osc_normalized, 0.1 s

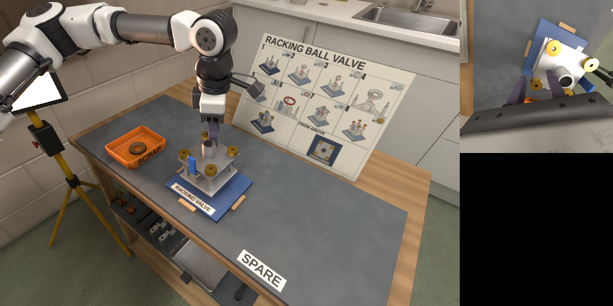R 642 -236 142, 0 0 -100, -89 -46 0, 40. Camera 263 -472 504, 65 33 -69, 49 -87 5

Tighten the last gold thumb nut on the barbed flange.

[-0.005, 0.049, 0.001, 0.000, 0.000, 0.000, 0.27]
